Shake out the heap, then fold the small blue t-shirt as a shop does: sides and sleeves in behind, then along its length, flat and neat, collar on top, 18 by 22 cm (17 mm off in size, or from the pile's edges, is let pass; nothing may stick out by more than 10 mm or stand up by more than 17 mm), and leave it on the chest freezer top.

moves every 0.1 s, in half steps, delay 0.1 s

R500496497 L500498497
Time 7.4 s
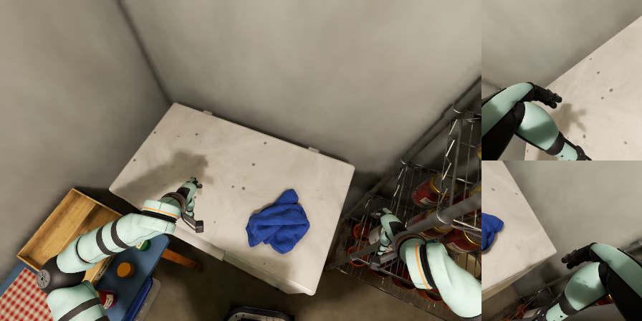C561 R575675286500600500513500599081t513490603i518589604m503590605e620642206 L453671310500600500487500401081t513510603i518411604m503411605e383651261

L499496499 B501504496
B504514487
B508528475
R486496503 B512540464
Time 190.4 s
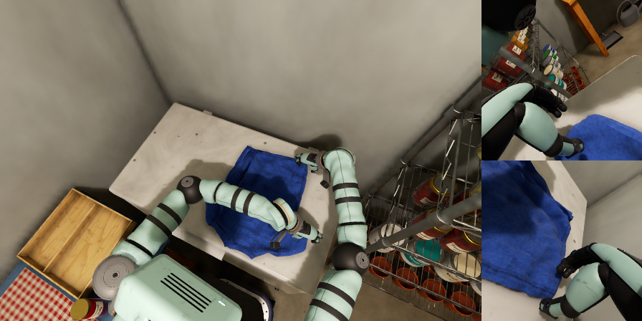C561 R545722359508599511421500561044t513511604i518568605m504568605e556683270 L535720292500600500402500520044t513489605i518432605m504432606e444684323

L497498500500502500500
hold
R497498497 L499500499
R497506497 L499508499
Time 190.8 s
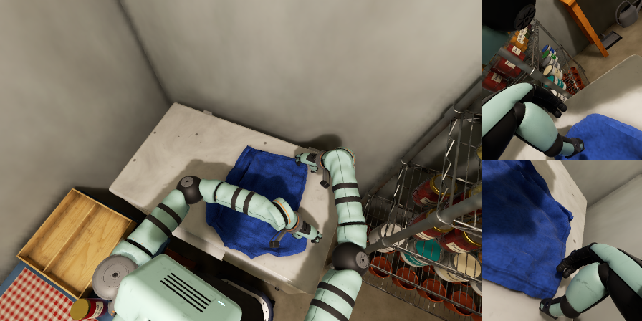C561 R545722359508599511421500562044t513511604i518568605m504568605e556683270 L535720293500600500402500521044t513489605i518432605m504432606e444684323

R497514497 L497518497
R496522499 L499526499
R497526500 L499530499
R497526500 L499532499
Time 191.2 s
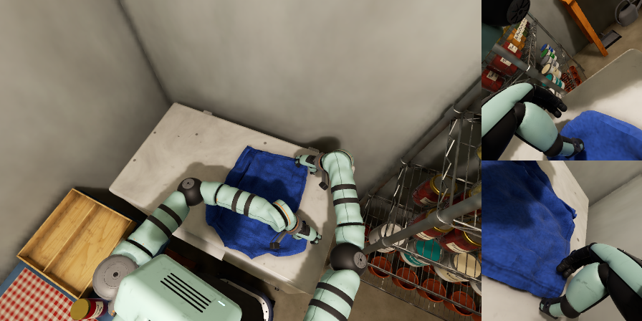C561 R545726359508599511421500562044t513511604i518568605m504568605e555685270 L535725293500600500402500521044t513489605i518432605m504432606e444687323

R496522499 L500528497
R497516497 L498520496
R497510497 L497512497
hold
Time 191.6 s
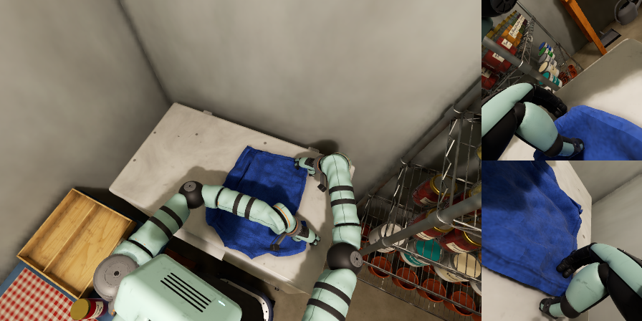C561 R545732360508599511421500562044t513511604i518568605m504568605e554687270 L535732292500600500402500521044t513489605i518432605m504432606e444691322

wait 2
Rt500503500i500497500m500497500 Lt500497500i500503500m500503500
Rt500505500i500495500m500495500 Lt500495500i500505500m500506500
Ri500495500 Li500505500
Rt500504500i500495500m500495500 Lt500495500i500505500m500506500
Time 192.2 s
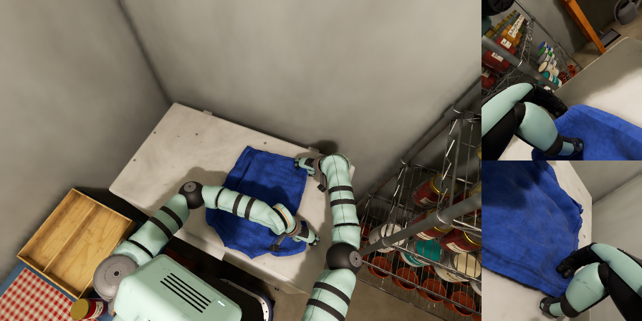C561 R544732360508599511421500562039t513513604i518565605m504565605e554688270 L535732292500600500402500521040t513487605i518435605m504435606e444691322

Rt500504500i500495500m500495500 Lt500496500i500505500m500506500
R498498496i500495500m500495500 Lt500496500i500505500m500506500
Rt500503500i500495500m500495500 Lt500495500i500505500m500506500
R498500496t500504500i500495500m500495500 Lt500495500i500505500m500506500
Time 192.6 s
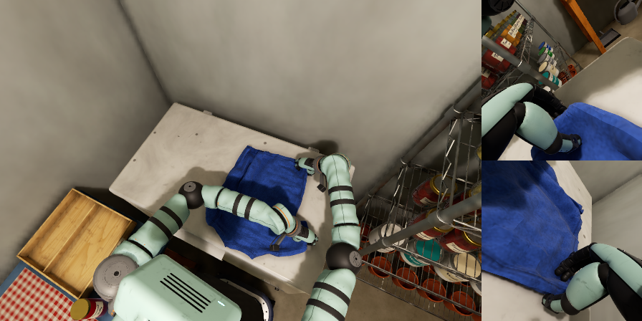C561 R544732360508599511421500561029t513518604i518560605m504559605e554688270 L535732292500600500402500520028t513483605i518441605m504443606e444691322

Ri500495500m500495500 L499500499t500495500i500505500m500506500
Rt499504500i500495500m500495500 Lt500494500i500505500m500506500
Rt499504500i500495500m500495500 Lt500494500i500505500m500506500
Rt500504500i500495500m500495500 Lt500494500i500505500m500506500
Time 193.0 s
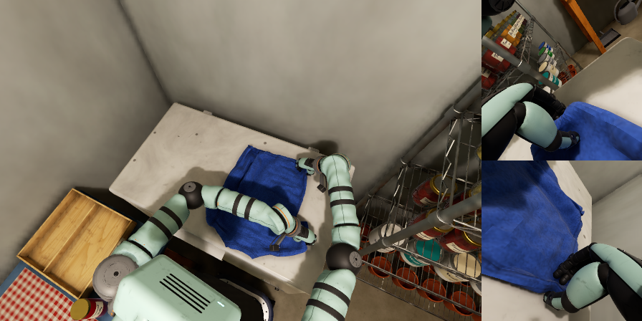C561 R544732360508599511421500562020t513522604i518554605m504553605e554688270 L535732292500600500402500520017t512478605i518447605m504450606e444691322

Rt500504500i500495500m500495500 Lt500494500i500505500m500506500
Rt500504500i500494500m500495500 Lt500493499i500506500m500506499
Rt500504500i500494500m500495500 Lt501493499i500506500m500506499
R500502497t500504500i500494500m500495500 Lt501493499i500506499m500506499
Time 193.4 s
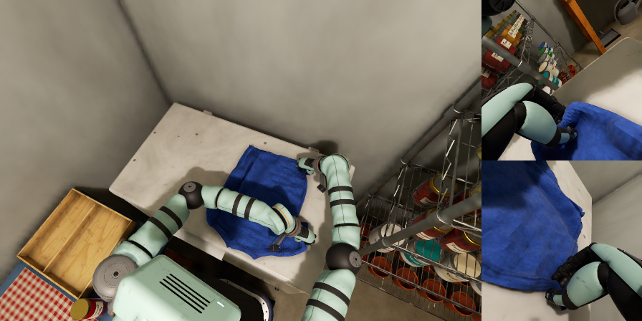C561 R544732360508599511421499562009t513526604i517548606m504547605e554688270 L535732292500600500402500521005t512473605i518453606m504457606e444691322

Rt500505500i500494499m500495500 Lt501495499i500507498
R500500497t500505500i500493498m500494500 Lt501497500m500502499
Rt500506499m500494499 Lt501490497i499506498m500504497
Rt500506499 Lt502482494i498510496m500507496
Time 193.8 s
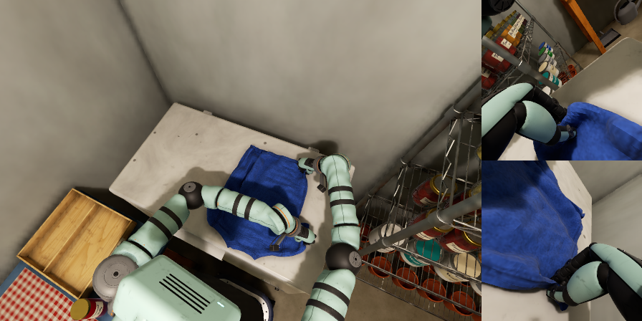C561 R544732360508599511421500562001t513529605i518543606m504542606e553688270 L535732292500600500402500521001t512472605i518457605m504459607e444691322

Rt500510497i499495498m500497498 Lt503477491i498513494m501509495
Rt501517494i499490496m500495497
Rt502523491i498486494m500493496 Li499513494
R497500497
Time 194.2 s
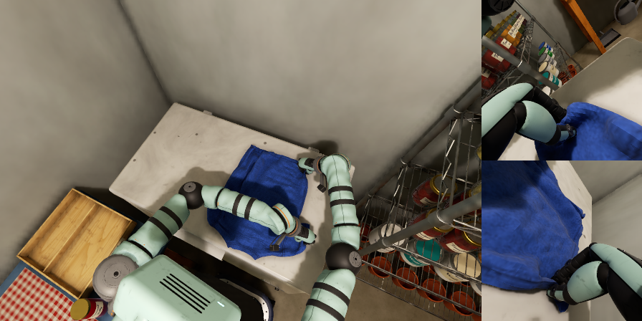C561 R544732360508599511421500562000t513530605i518542605m504541606e553688270 L535732292500600500402500521000t513471605i518458605m507458606e444691322

Rm501492496 L496500499
R496500499t502523491
R496500499
R496500499 L494500500
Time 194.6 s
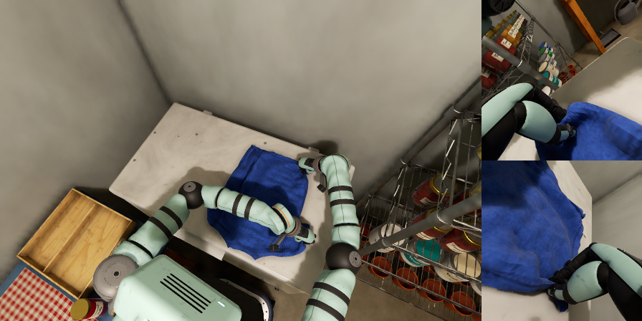C561 R544732360508599511421500562000t513531605i519540605m502538605e553688271 L535732292500600500402500520000t513471605i517458605m507458607e443691322

R496500499i496487494m502494497
R496500499
R496500499 L494500500
R496500499i496487494
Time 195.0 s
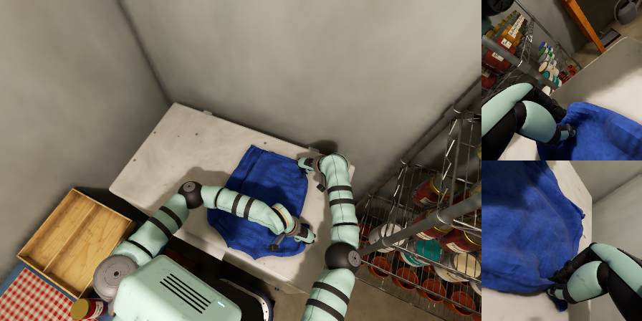C561 R544732360508599511421500561000t514531605i520540605m504538605e553688271 L535732292500600500402500520000t513471605i517458605m507458607e443691322

R496500499
R496500499 L496502499
R496500499 L494502500
R496500499 L494500500
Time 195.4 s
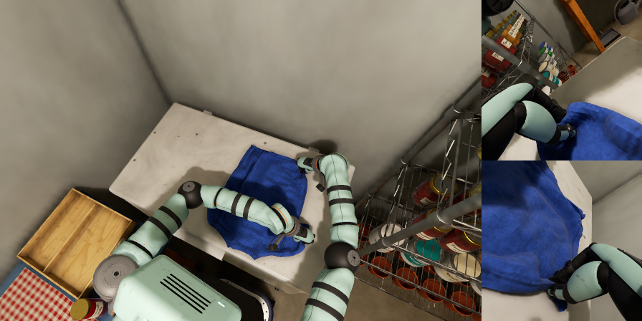C561 R543732360508599511421500561000t513531605i519541605m504538605e552687271 L534732292500600500402500520000t513471605i517458605m507458607e443691322

R496500499 L494500500
R496500499
R496498499
hold
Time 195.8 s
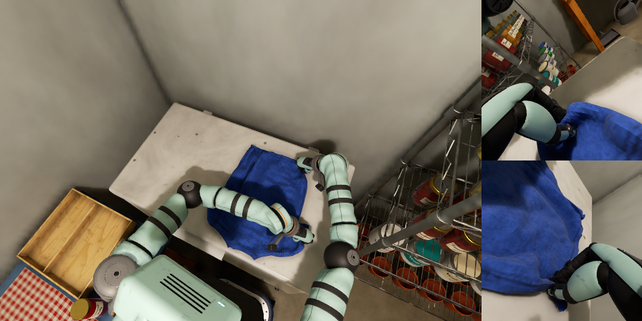C561 R543732361508599511421500561000t513531605i519541605m504538605e552687271 L534732293500600500402500521000t513471605i517458605m507458607e442691323

R496500499
hold
hold
R497494497500498497500 L494490500
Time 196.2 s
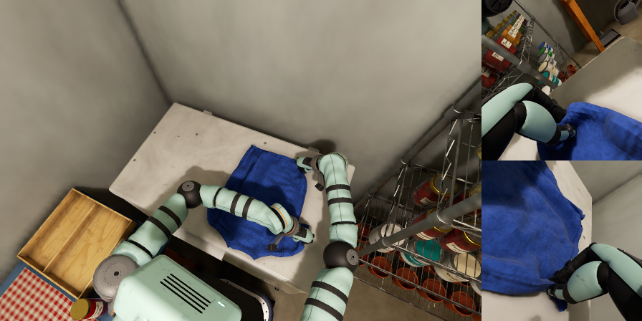C561 R543732361508599511421500562000t513531605i519541605m504538605e552687272 L534732293500600500402500521000t513471605i517458605m507458607e442691323

R497488497 L493478502500500497500
R494482497500498494500 L490464502500502494500
R491476497500498492500 L486454500498502493500
R490472499500500492500 L480452503497502494500
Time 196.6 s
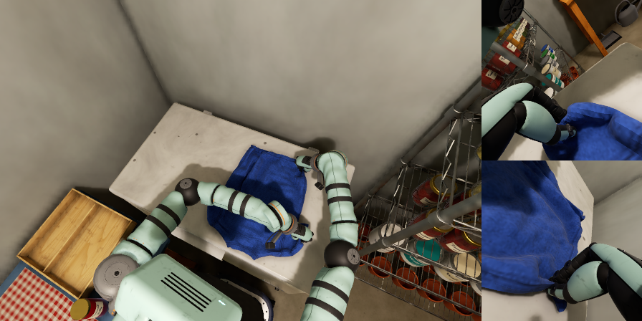C561 R542730361511599511420503560000t513531605i519541605m504538605e552686272 L532727293502600500402502521000t513471605i517458605m507458607e441690324

R486474500500500492500 L473454508498504496500
R484478502500498492500 L469460509498504496500
R483480503498498493500 L466462512498502496500
R483482503498500493500 L464466512498502496500
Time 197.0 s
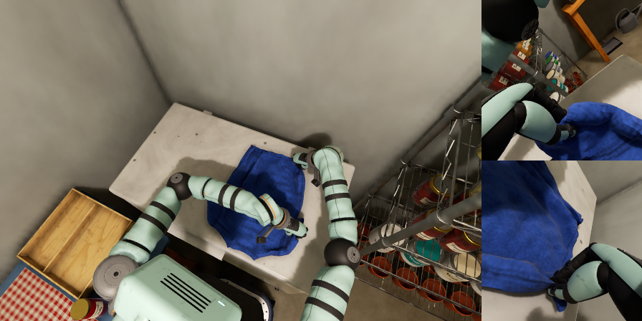C561 R540725362517598511420508560000t513531605i519541605m504538605e552684273 L527717295506600498403507523000t513471605i517458605m507458607e435686328

R482484502500500492500 L461470513498504496500
R479484502500498492500 L458476515498504496500
R479486505498498493500 L455480516498502496500
R479490505498500493500 L455482516498502496500
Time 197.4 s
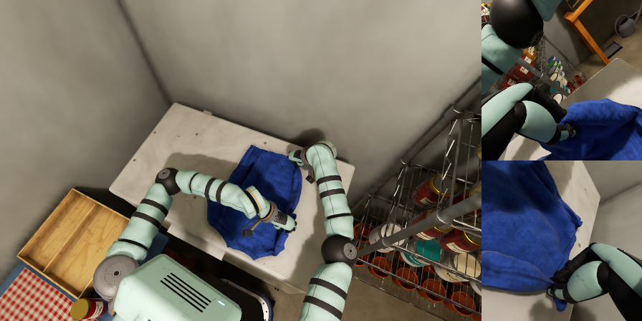C561 R537722363523597510420513559000t513531605i519541605m504538605e550681274 L518712298510599497404510525000t513471605i517458605m507458607e426684331

R480490503501500493500 L457488514498504496500
R482492502500498494500 L464492512
R487496499 L475494509499502499500
R494496497 L486496503
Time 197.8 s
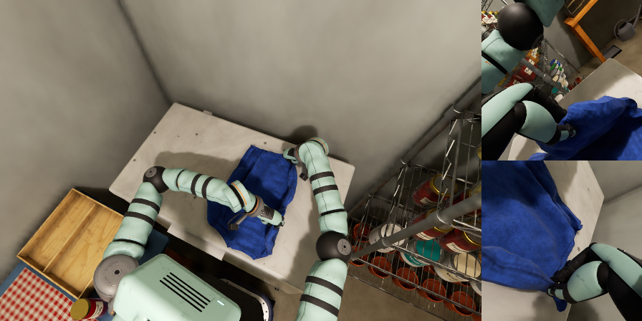C561 R533721365527596509420517558000t513531605i519541605m504538605e546679276 L510710301513599496405513527000t513471605i517458605m507458607e415684333

R497496497501500499500 L496498499500500500500
hold
hold
hold
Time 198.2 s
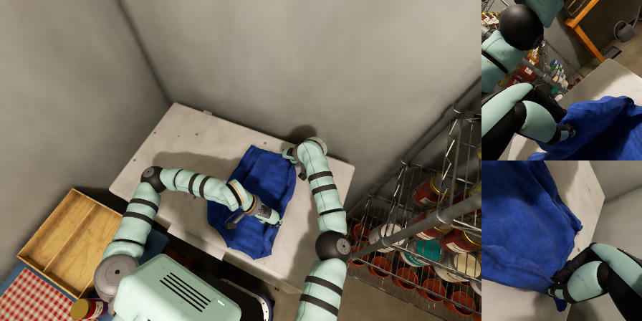C561 R532721365528595510421517558000t513531605i519541605m504538605e546679277 L509710302513599496405514527000t513471605i517458605m507458607e413684333

hold
R501498496 L501496499
L503496497
R500496494
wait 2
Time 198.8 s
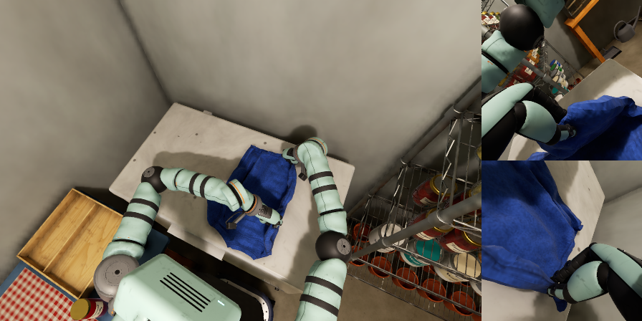C561 R533721365528596510420517558000t513531605i519541605m504538605e546679276 L509709302513599496405514527000t513471605i517458605m507458607e414684333

hold
R494498497499500499500 L489498500
R490498499500500497500 L478500506500500497500
R484496502500500494500 L466500512498502496500
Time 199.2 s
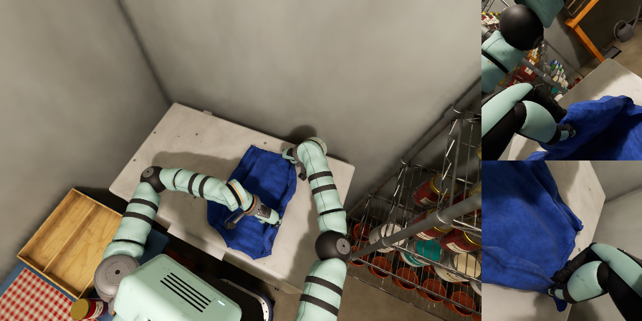C561 R532721365529595509421518558000t513531605i519541605m504538605e546679277 L508710302514599496405514527000t513471605i517458605m507458607e413684333

R480498503500498494500 L459502514498504496500
R479500505500498494500 L457508514498504496500
R480502503498500493500 L457510514498502496500
R482504502500500492500 L459514514498502496500
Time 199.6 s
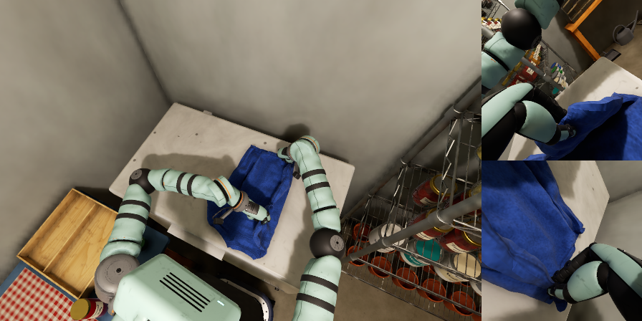C561 R528722367533594509421522557000t513531605i519541605m504538605e542678278 L499711305517598495406518529000t513471605i517458605m507458607e402687333

R483506501500498492500 L461518513498502496500
R483508501498498493500 L465524511498504496500
R484508502500498492500 L468528511498504496500
R486512500501498493500 L469532509498502496500
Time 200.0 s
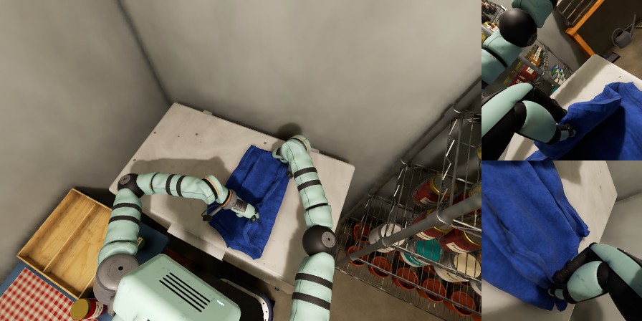C561 R525724368538592509422527556000t513531605i519541605m504538605e538678280 L491716309521598493407522531000t513471605i517458605m507458607e391691331

R489514500500498492500 L473534508498502496500
R491516497500498492500 L480538506498504496500
R493516496498498493500 L486538503498504496500
R497512497500498494500 L493532502498502496500
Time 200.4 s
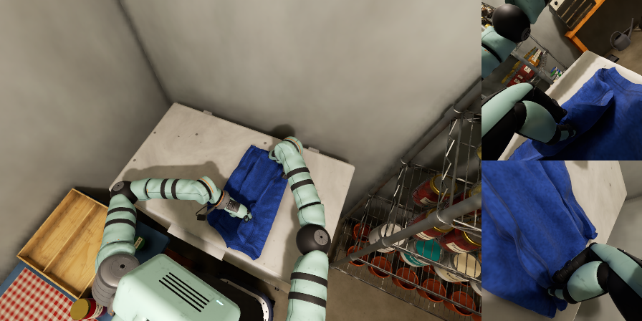C561 R522728369544589509423532555000t513531605i519541605m504538605e534679281 L485725311524597491409526533000t513471605i517458605m507458607e383697327

R498508496501498496500 L497524500e494528486
R500504494500500497500 L500512497
hold
hold
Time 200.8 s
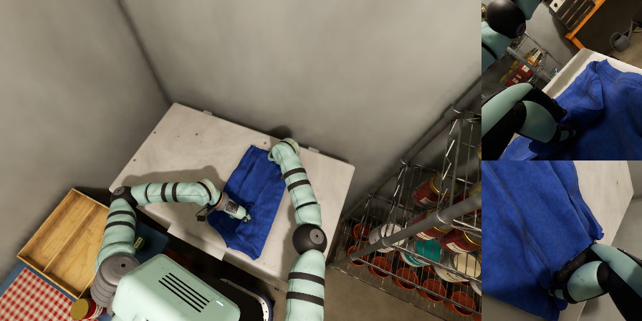C561 R522730369546588509423534554000t513531605i519541605m504538605e531680282 L484729311526596490410527533000t513471605i517458605m507458607e381702324

hold
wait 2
R501496493 L501496496
hold
hold
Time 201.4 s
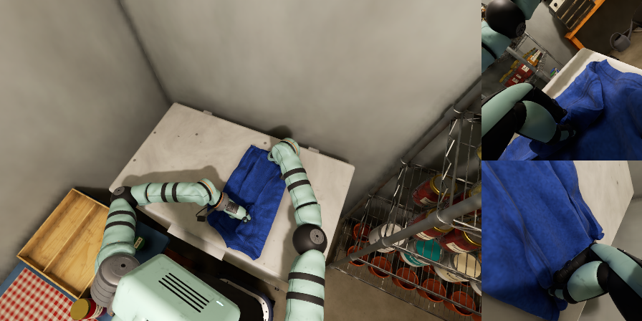C561 R522730369546588509423534554000t513531605i519541605m504538605e531680282 L484729311526596491410527533000t513471605i517458605m507458607e381702324

hold
L497498500500502497500
R497498497500500497500 L493500502
R494500497 L489502503
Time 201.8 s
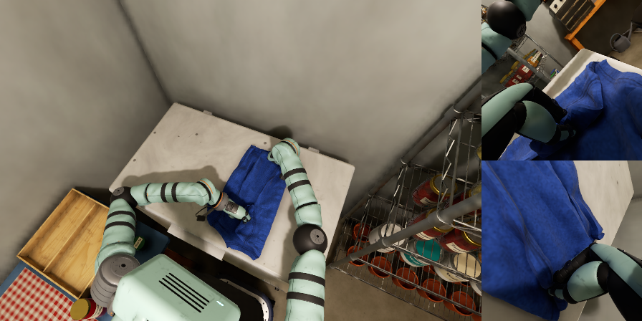C561 R522730369546588509424534554000t513531605i519541605m504538605e532680282 L484729311527596490410528534000t513471605i517458605m507458607e381702324

R491500497498498496500 L485502505
R494500497 L486502503499500499500
R497500497500500497500 L490502502
hold
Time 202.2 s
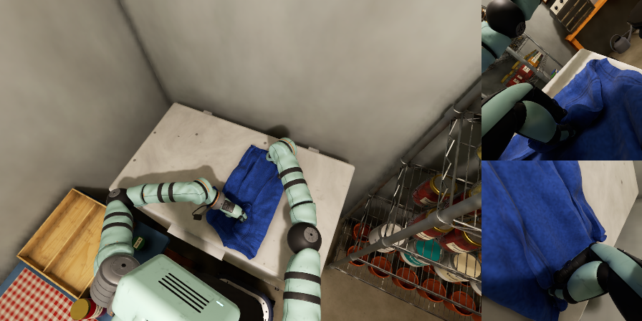C561 R521731369549587509424537553000t513531605i519541605m504538605e528679283 L481730312527596490411529534000t513471605i517458605m507458607e377702322

R500496494
hold
L500498497
Lt502479492m497509495
R500496494502500504500t501514495i498495498m500501499 L500498497501500501500t501487495i500505498m497503497
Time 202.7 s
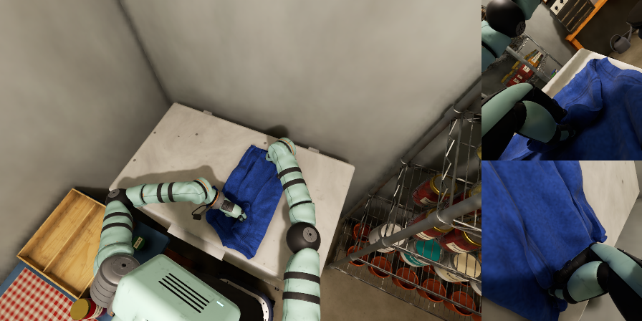C561 R521731369549587509424537554000t513531605i519541605m504538605e527679283 L481730312527596490410529534000t513471605i517458605m507458607e377702322

R500496494502500507500t500497499i499512502m499513500 L500496497503500506500t501502498i501490500m498491499
R501494496505502510500t499486499i500517500m499522500 L503496497503500508500t501513500i501481500m499482500
R501494496506502514500t500483500i499521501m500519500 L501494499505500510500t501516500i500479499m499484499
R500494494505502515500i499519498m500514500 L501494499505500513500m499486499
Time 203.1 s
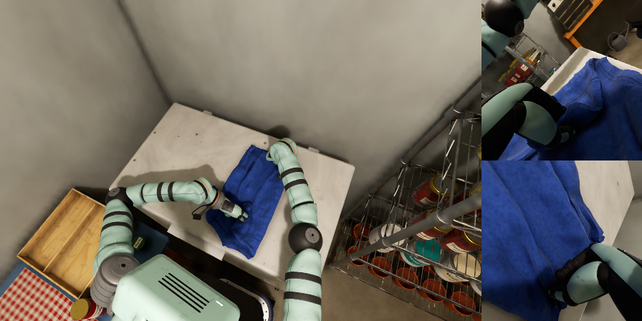C561 R520730370545589510423533555009t513528604i518548607m503550605e530680282 L481730312524597491410526534011t513473604i518450605m504450606e378700323

R497494494505500515500t500494500i499514497m500506500 L500494497506500514500t500505500i500495500m500493499
R497494497505500515500i500510497 L500494497508500515500m500497500
R497494497505502515500i500504499 L499494499508500515500
R497494497505502515500i501498501 L497494500505500515500
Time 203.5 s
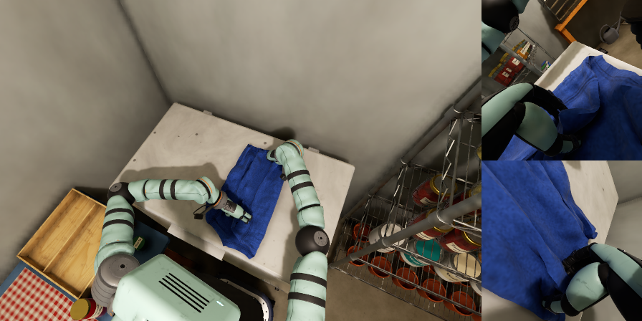C561 R520730370534593513420522556037t513515605i517567604m503563605e534682281 L480730313514599495407515535036t513485604i518436605m503437605e381696326

R497494497505500515500i500495502 L496494499505500515500
R497494497505500515500i500496501 L496496499508500515500
R496496496506500514500 L494496500506500514500
R497496497506502511500 L494496500505500513500
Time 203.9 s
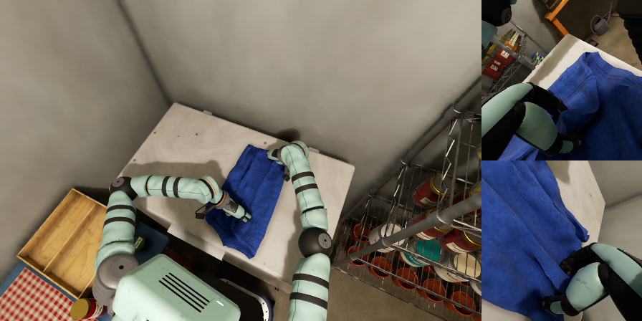C561 R519730371523596515419511557036t513515604i517564605m503563605e536683280 L479729313502600499406502535035t513485604i518437605m503437605e385691329

R498496496503502508500 L497496500503500508500
R498496496502500504500 L499498499502500504500
R498496496
hold
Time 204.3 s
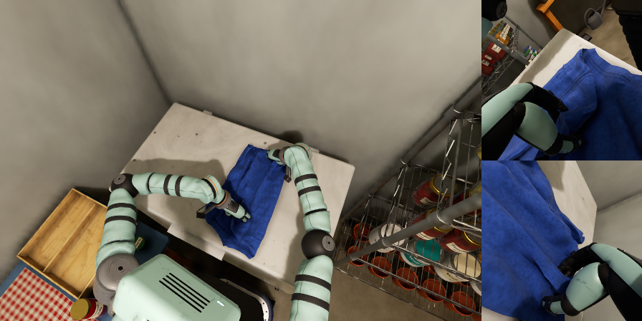C561 R518729371517597518419504558036t513515604i517564605m503563605e538685279 L478729314495600501406495535035t513485604i518437605m503437605e387689330

hold
R500492494 L499490499503500506500
R500486494 L499482499505500510500
R500480494 L494482500506500514500
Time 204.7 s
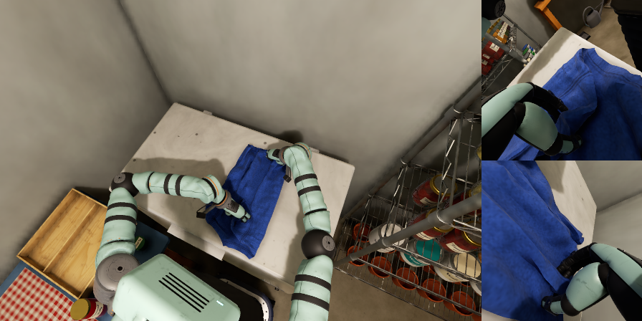C561 R518729371517597518419504558036t513515604i517564605m503563605e538685279 L477728314493600503407492535035t513485604i518437605m503437605e387688330

R500478494 L490486502508500518500
R498476493499502501500 L483490506508500515500
R497476492499504501500e506486500 L478496509505500510500
R494474489499504501500e510486498 L478498509503500508500
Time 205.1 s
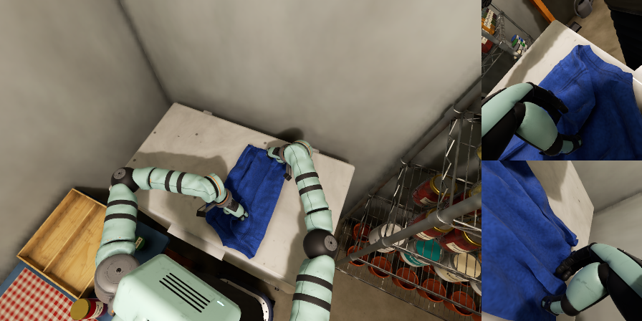C561 R518725370517597517419504559036t513515604i517564605m503563605e539683279 L474726315482598507408480534035t513485604i518437605m503437605e390682332

R493474487499504501500 L482502508502500507500
R493476487497506503500 L487508505502500504500
R493478487497506503500 L493516502
R494480486499504501500 L496516499
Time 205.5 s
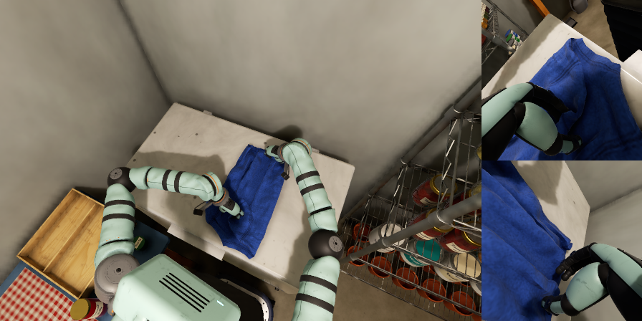C561 R516720369516598515422504562036t513515604i517564605m503563605e542681278 L470728317478597508409476534035t513485604i518437605m503437605e388681332

R494484489 L499514499
R496490493500502500500 L500508497
hold
Lm500499501
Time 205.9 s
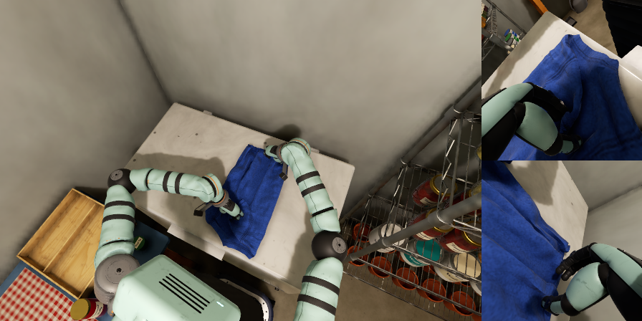C561 R515718367516598514423504563036t513515604i517564605m503563605e544680277 L470730317478597509409477534034t513485604i518438605m503438605e387682331

hold
Lm500498501
Li500498501
hold
R500496500 Lm501497501
hold
Li500497500
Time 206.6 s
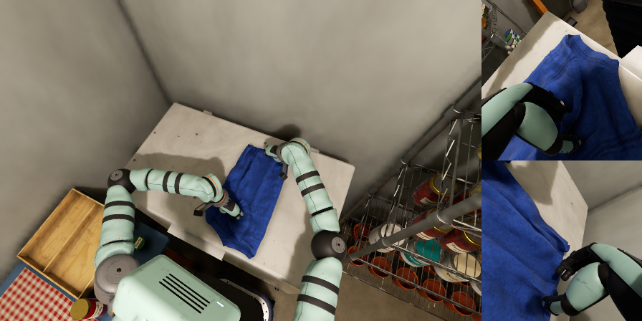C561 R515718367516598514423504563036t513515604i517564605m503563605e543680278 L470730317478597508409477534034t513485604i518438605m504438605e387682331

Lm500497501
hold
R498494496t500505500i500495500m500494500 L499494499t500504500i500492501m500492501
R497492494500502503500t500511500i500490500m500489500 L499480499i500491501m500491501
R494488495t500512500i500489500m500489500 L499460501m500492500
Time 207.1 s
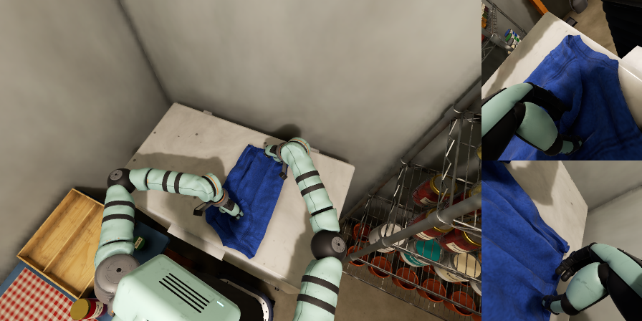C561 R515717367516598514423504564031t513517605i517561605m503560605e543680278 L470729318478597508409477534040t513486604i518433606m504433606e387682332

R491486492499504501500t500504500i500496500m500494500 L499440504i500499499m500498499
R493484490497506500500t500504500i500496500m500497500 L499436507i500503499m500502499
R494486492t500502499i500499500m500499499 L496446510m500503500
R493490493499502501500t501509498i500495499m500497499 L493456519501500499500m500503500
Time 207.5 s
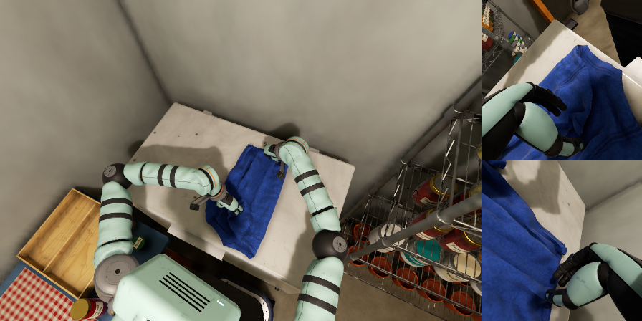C561 R513715367516598512425504566014t513526605i517553605m503551606e544679277 L470718319478597509409476534045t513488604i518431605m504430605e387675332

R493494496499504501500t500501500i500499500m500499500 L492460526
R493494496499504499500t500506498i500496499m500498499 L490462531503500497500
R494492495t499497501i500500501m500501501 L486462539
R494492495499502499500 L483464544504500498500
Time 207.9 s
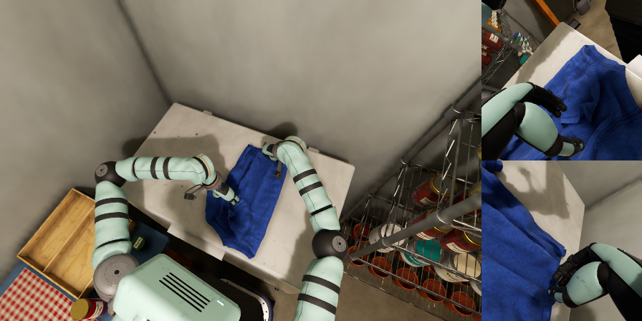C561 R512714366516598511426505568006t513531603i517549605m503549605e544678278 L467710326480597510409478534044t513489604i518432605m504432605e384670331

R496492496499504499500 L480468553
R496492496500504500500m500501500 L479472560501500499500
R496494496499502501500 L477476566503500497500
R497494497497502500500 L475480573
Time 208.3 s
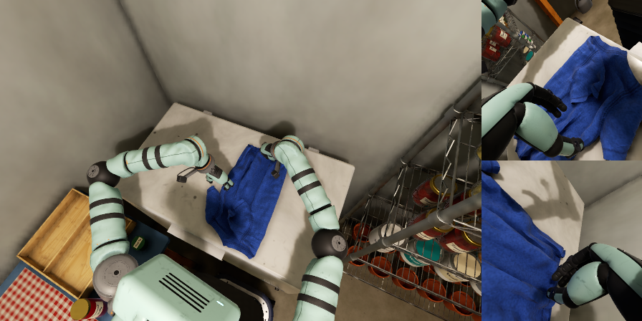C561 R511713366517598509428506569011t512528604i517551606m503551606e543677278 L463703339481598511408479533044t513489604i518432605m504432605e380667330

R498494496499504499500 L473484579504498498500
R498496496 L474488572
R498496496500502500500 L479492557
L487494534503500500500
